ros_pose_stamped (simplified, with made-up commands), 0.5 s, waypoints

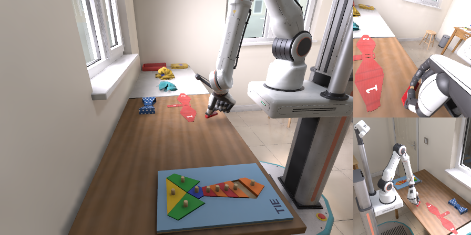R 376 -63 45, 29 -24 -93, -65 -76 0, 0, tips 24 50 154, 26 78 156, 9 62 94, -14 58 84, -30 58 76. Base. Camera 540 867 476, 2 -90 -43, -100 -1 -4
pose: {position: {x: 0.3758, y: -0.0634, z: 0.0454}, orientation: {x: 0.921, y: -0.339, z: 0.180, w: 0.067}}
gripper: {position: 0.0000}
thumb: {thumb_x: 0.0242, thumb_y: 0.0500, thumb_z: 0.1540}
index: {index_x: 0.0264, index_y: 0.0781, index_z: 0.1565}
middle: {middle_x: 0.0091, middle_y: 0.0618, middle_z: 0.0940}
ring: {ring_x: -0.0136, ring_y: 0.0578, ring_z: 0.0841}
little: {little_x: -0.0301, little_y: 0.0579, little_z: 0.0758}
base: {forward: 0.0000, left: 0.0000, turn_left: 0.000}

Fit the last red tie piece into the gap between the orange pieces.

pose: {position: {x: 0.3759, y: -0.0582, z: 0.0579}, orientation: {x: 0.921, y: -0.338, z: 0.180, w: 0.067}}
thumb: {thumb_x: 0.0252, thumb_y: 0.0570, thumb_z: 0.1520}
index: {index_x: 0.0274, index_y: 0.0721, index_z: 0.1535}
middle: {middle_x: 0.0091, middle_y: 0.0640, middle_z: 0.0892}
ring: {ring_x: -0.0143, ring_y: 0.0604, ring_z: 0.0794}
little: {little_x: -0.0302, little_y: 0.0591, little_z: 0.0722}
base: {forward: 0.0005, left: 0.0002, turn_left: 0.000}
